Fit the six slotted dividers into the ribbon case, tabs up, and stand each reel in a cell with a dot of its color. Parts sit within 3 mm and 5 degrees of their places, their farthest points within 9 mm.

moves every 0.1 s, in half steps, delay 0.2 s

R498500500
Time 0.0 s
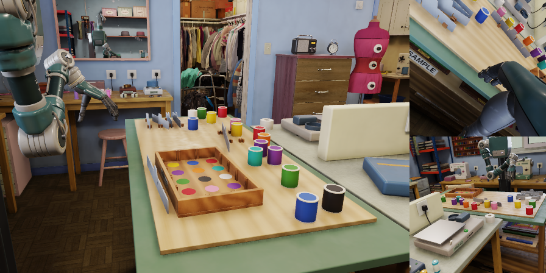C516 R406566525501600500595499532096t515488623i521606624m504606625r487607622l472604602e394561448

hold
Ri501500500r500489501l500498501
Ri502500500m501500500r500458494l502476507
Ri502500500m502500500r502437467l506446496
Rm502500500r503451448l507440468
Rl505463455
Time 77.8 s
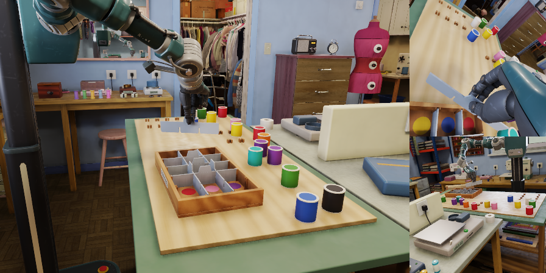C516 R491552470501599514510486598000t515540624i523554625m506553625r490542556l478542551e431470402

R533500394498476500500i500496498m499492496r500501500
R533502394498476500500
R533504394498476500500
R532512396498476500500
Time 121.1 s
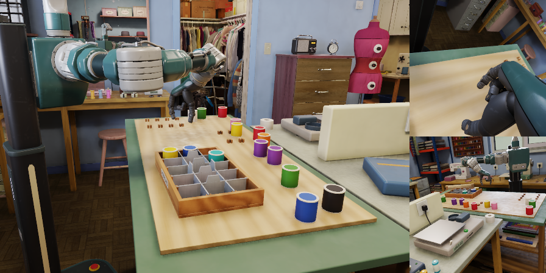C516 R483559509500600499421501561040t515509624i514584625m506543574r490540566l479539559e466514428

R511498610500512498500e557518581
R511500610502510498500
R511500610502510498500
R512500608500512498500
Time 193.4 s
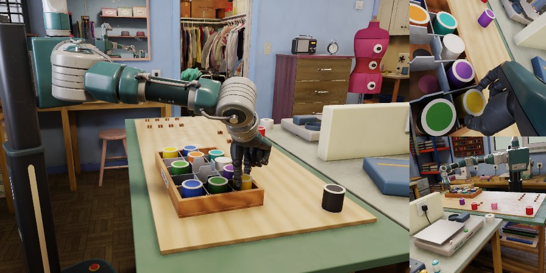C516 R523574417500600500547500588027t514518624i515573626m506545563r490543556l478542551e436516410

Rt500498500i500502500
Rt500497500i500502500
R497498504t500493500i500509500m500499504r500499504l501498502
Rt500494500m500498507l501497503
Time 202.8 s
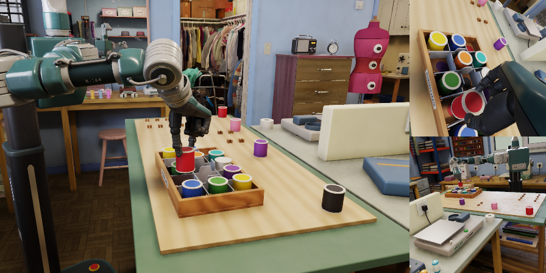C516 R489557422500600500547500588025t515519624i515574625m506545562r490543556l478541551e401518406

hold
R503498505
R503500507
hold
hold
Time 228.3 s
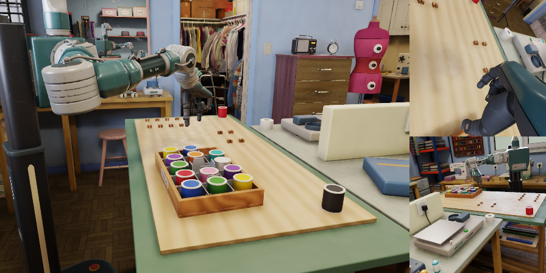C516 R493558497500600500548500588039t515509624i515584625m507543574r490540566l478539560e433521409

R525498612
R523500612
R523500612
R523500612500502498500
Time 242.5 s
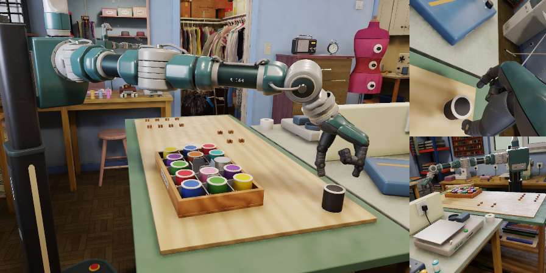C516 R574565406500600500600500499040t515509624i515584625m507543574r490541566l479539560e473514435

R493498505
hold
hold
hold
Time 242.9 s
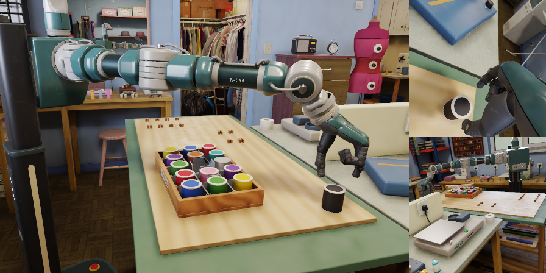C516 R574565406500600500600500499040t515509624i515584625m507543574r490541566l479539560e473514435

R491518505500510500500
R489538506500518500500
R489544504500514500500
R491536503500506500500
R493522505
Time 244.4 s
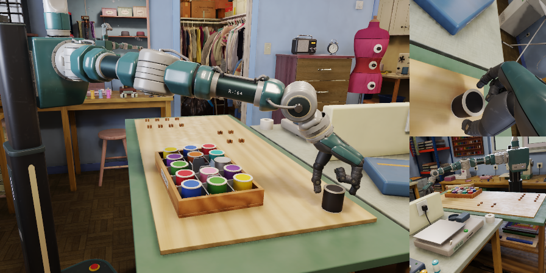C516 R574576407500600500600500490039t515509624i515583625m507543574r490541566l479539560e471516433

Rt501507499i501492499m500500499r500500498l500500499
Rt502514498i502485497m500500497r500500497l501500497
Rt501520496i502480495
R493492503i502482496m500500497r500500497l501501497
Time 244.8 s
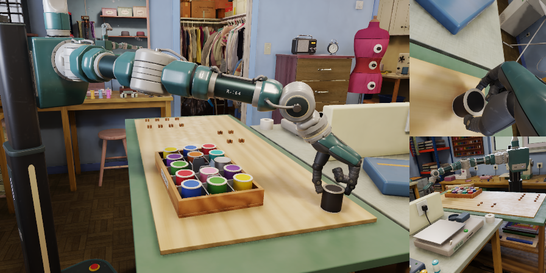C516 R573576407500600500600500490028t515517624i515576625m507544574r490541566l479539560e470516432

R493470503t501521496i502481496m500500497r500500497
R491444503500498500500m500500497l500500498
R484422507500490500500m500500497r500500497l500500498
R473414514500478500500m500500497l500500498
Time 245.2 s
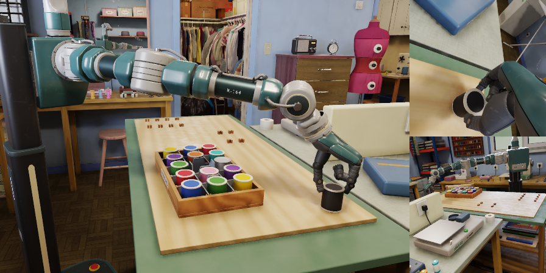C516 R573574407500600500600500490025t515519624i515574625m507544570r490541562l479540556e470516432

R451424524500470500500
R428444530500464500500i503480495m500500497r500501497l500501498
R415466536502462500500
R412482540502462500500e435528456
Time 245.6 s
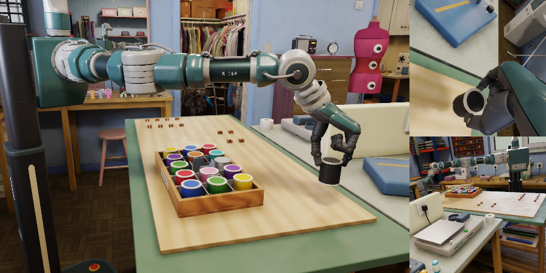C516 R569558410500600499600500504025t515519624i515574625m507544566r491540559l479540554e464514426

R411492543502462500500m500501499r499501499l500501499e437532463
R411498543502462500500e436532469
R409500543502462502500
R409502543502462502500
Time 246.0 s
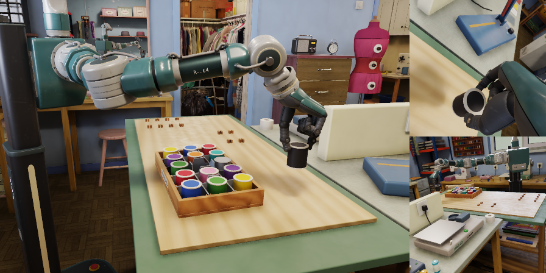C516 R551553417501600499595500530025t515519624i515574625m507544564r490542557l479541552e448520416

R412500542502462502500
R412500542502462502500
R411500543502462502500
R411502543502462502500e453524492
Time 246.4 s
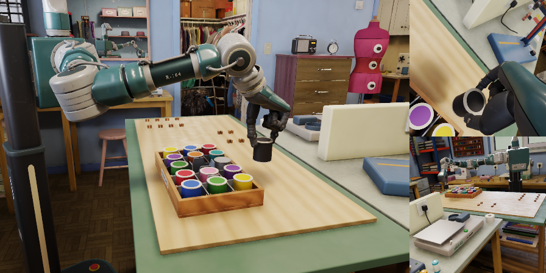C516 R533553425501600499584500554025t515519624i515574625m507545563r490542556l478542551e435525410

R412502542502462500500e454526494
R414506542504462503500e456520494
R422510539502466502500e462518497
R433512533502470502500
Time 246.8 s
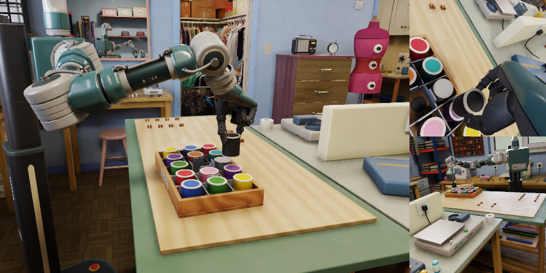C516 R515553434501600499567500574025t515519624i515574625m507545563r490542556l478542551e424529408

R453514524502478502500
R473516516502486502500
R488512510
R497504506502498500500
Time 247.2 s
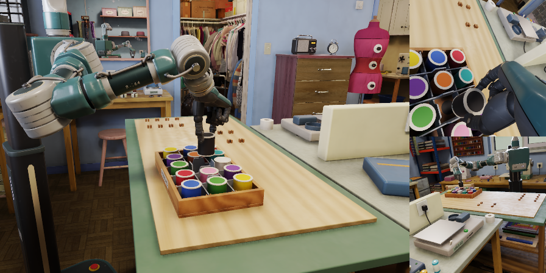C516 R501556440501600499550500587025t515519624i515574625m507545563r490542556l478542551e416532408

hold
R500498502
R498504502
R496526501
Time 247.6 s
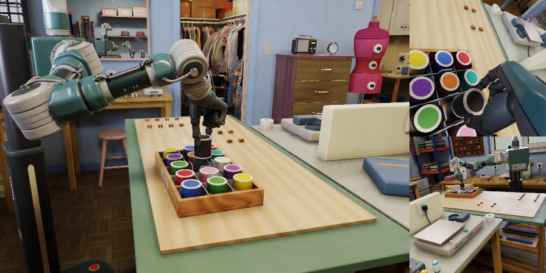C516 R500557441500600500547500588025t515519624i515574625m507545563r490542556l478542551e415533408

R494550501498500500500
R496562501
R498562502e491520505
R500548502
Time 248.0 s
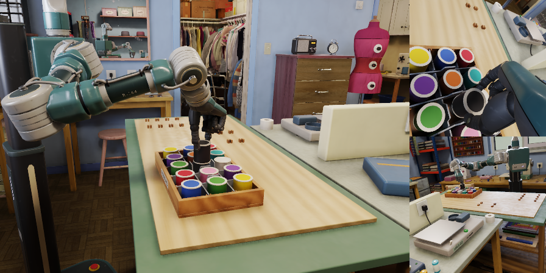C516 R499562441500600500547500588025t515519624i515574625m507545563r490542556l478542551e413534408

R500532502
R500518502
R500508502
R500502502
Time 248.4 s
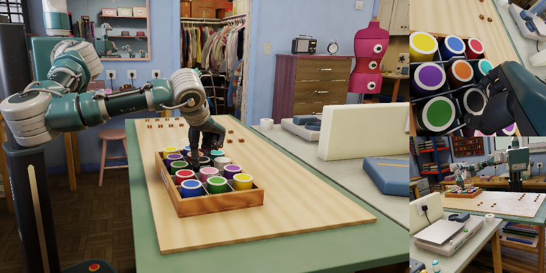C516 R499573441500600500547500588025t515519624i515574625m507545563r490542556l478542551e411537409

hold
hold
Rt501515497i502485497r500501499
R500498502t500505499i500495499r500501500
Rt500499500i500501500r500499500
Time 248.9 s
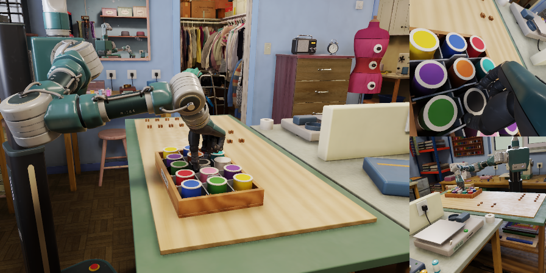C516 R499574441500600500547500588025t515519624i515574625m507545563r490542556l478542551e411537409

Rt500499500i500501500r500499500
R497498504t500498500i500501500
Rt500498500i500502500
Rt500494500i500506500m500500502r500500502l500499501
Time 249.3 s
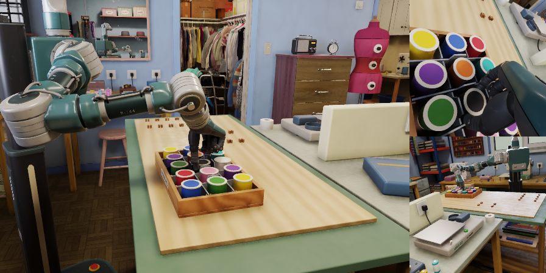C516 R499574441500600500547500588028t515517624i515576625m507545563r490542556l478542551e411537409

R500488502t500492500i500507500m500499506r500499504
R502464500t500494500m500498507l501498505
R514442490m500499507r500499506l500500504
R536436466i500501500m500500505l500499503
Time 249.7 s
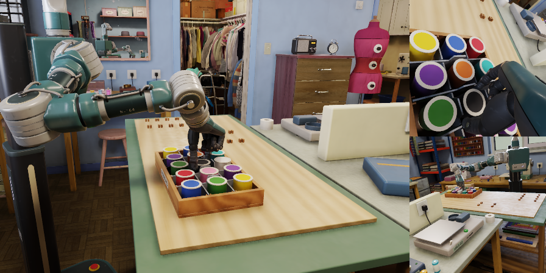C516 R499572441500600500547500588038t515511624i515582625m507544567r490541559l478541552e411537409

R561446444r500500504l500500502e567476501
R575468430r500500502e580480508
R577488428m500500501r500500502l501500502
R568502433
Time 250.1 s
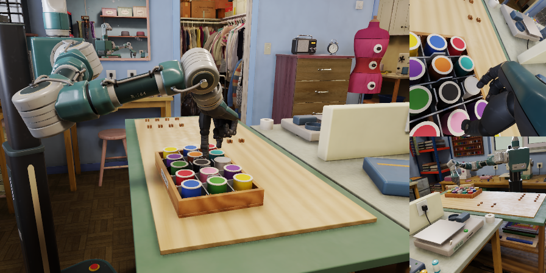C516 R508561432500600500547500588040t515509624i515584625m507543573r490540565l478540557e419532408

R556508445l500500502
R537514462
R520514479
R505508493
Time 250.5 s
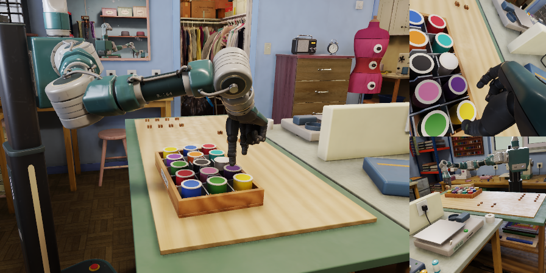C516 R522561418500600500547500588040t515509624i515584625m507543574r490540566l478540559e434528410

R500502500l501499500
hold
hold
R500522502500496500500
R497544504500492500500
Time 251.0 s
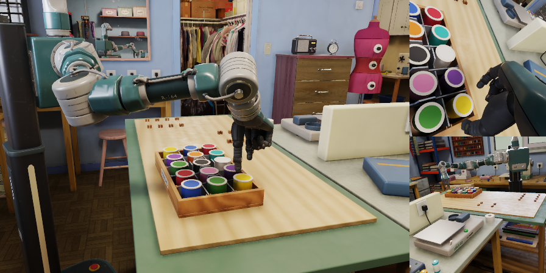C516 R523563416500600500547500588040t515509624i515584625m507543574r490540566l479539559e437527411

R497548504
R498538502
R498524502500498500500
R498512502
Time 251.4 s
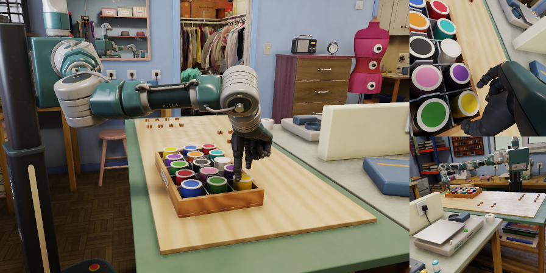C516 R523570417500600500544500590040t515509624i515584625m507543574r490540566l479539559e437528412

hold
hold
hold
R497500504t500505500i500494500
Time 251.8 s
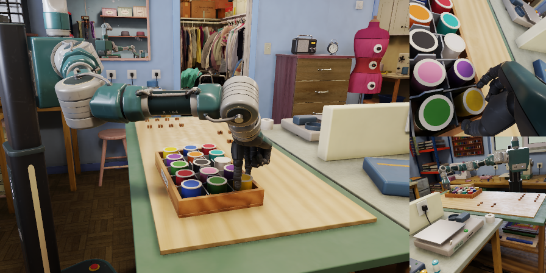C516 R523573416500600500543500590040t515509624i515584625m507543574r490540566l479539559e437528412

R497502504t500511500i500488500
Rt500511500
Rt500508500i500495500
Rt500500499i500497500
Rt501507498i501490498m500500498r500500498l500501499
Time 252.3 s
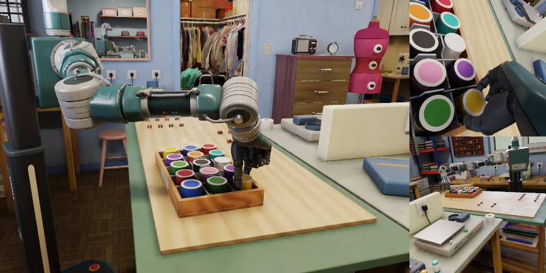C516 R523574417500600500543500590027t515517625i515575625m507543574r490540566l479539559e437529412

Rt501515497i502482496m500500497r500500497l500500497
Rt501519497i502481496m500500497r500500497
R494496501t501521496i502480495m500500497r500500497l501500497
R492496499m500500497r500500497
Rm500500497r500500497l501501498
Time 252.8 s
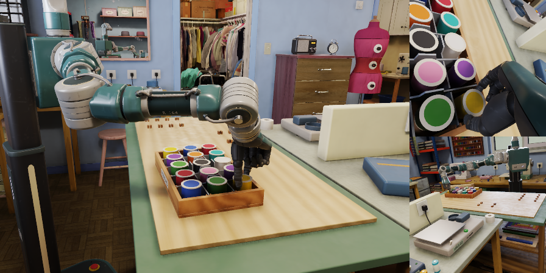C516 R523574417500600500543500590025t515517624i515572625m507543571r490540563l479539557e437529412

R498502502m500500497r500500497l500500498
hold
Rm500500497r500501497l500500498
hold
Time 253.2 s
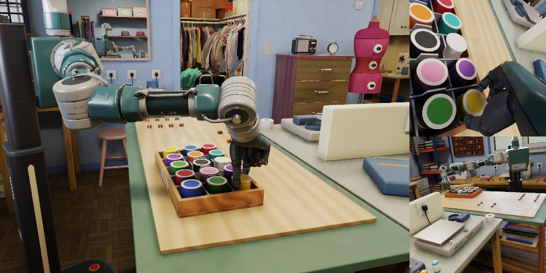C516 R523574416500600500543500590025t515518624i515572625m507543568r490540560l479540554e436529412

hold
R499498506m500501498r499501499l500501499
R499498508
hold
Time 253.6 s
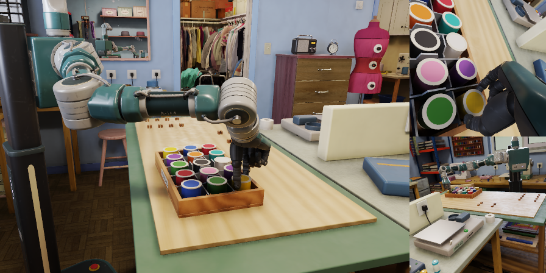C516 R523574416500600500543500590025t515518624i515572625m507543565r490541557l479540552e436529412

R497500504m500501499r500501499l500501499
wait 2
R500498502t500516498i502485497r500501500
Rt500505499i501495499r500501500
Rt500499500i500501500r500499500
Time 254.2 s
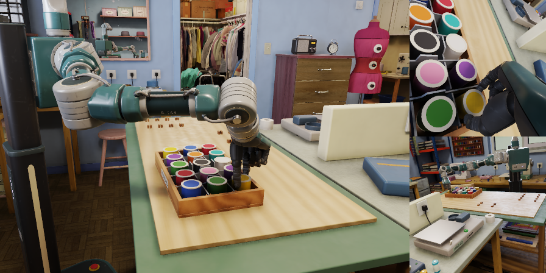C516 R523574417500600500543500590026t515518624i515572625m507545563r490542556l478541551e436529412

Rt500499500i500501500r500499500
Rt500499500i500502500
Rt500498500i500502500
Rt500495500i500507500m500499502r500500502l500499501
R498488502t500493500i500509500m500499506r500499504l500499503
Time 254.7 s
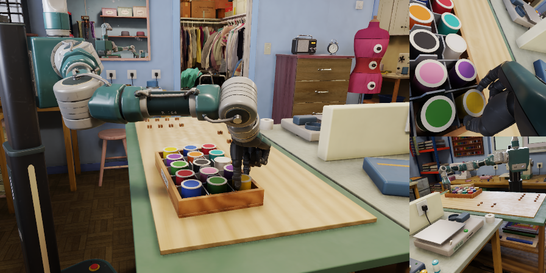C516 R523574417500600500543500590030t515515624i515575625m507545562r490542556l478541551e437529412

R497466504t500496500
R496448513500502500500m500500506r500499506l501499506
R490438533500504500500m500500506l501500504
R483446550500504500500r500500504l500500503e489504496
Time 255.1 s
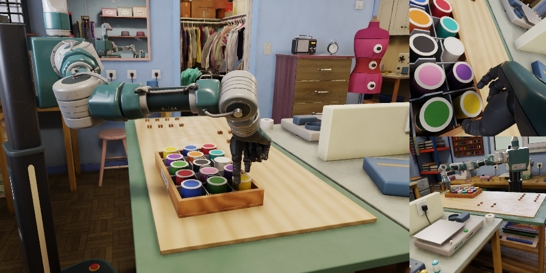C516 R523570417500600500543500590039t515510624i515584625m507544568r490541560l478540554e437528411

R479472561500504500500r500500502l500500502
R482498558500504500500m500500501r500500502
R487512540
R494514521
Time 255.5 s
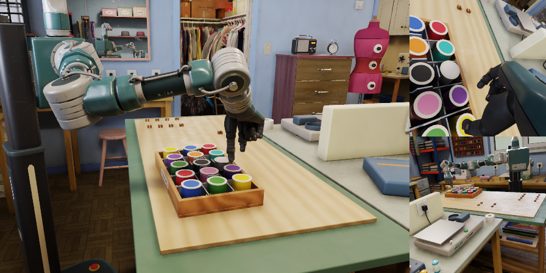C516 R520561427500600500546500589040t515509624i515584625m507544573r490540565l478540558e433528410

R496508510l500499501
hold
hold
Rl501500500
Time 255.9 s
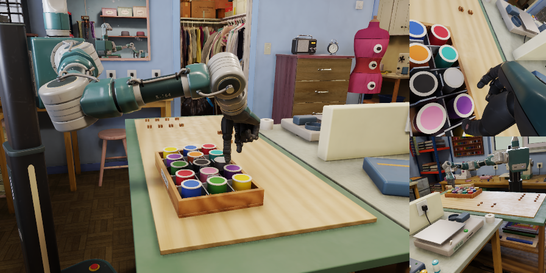C516 R519563431500600500547500588040t515509624i515584625m507544574r490540566l478539559e431529410

R500508502
R500528500500496500500
R500542500500492500500
R498542502
R497532504
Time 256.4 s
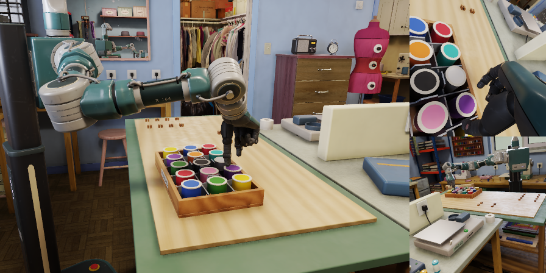C516 R519567431500600500545500589040t515509624i515584625m507544574r490540566l479539560e431530410

R498518502
R500508502
hold
hold
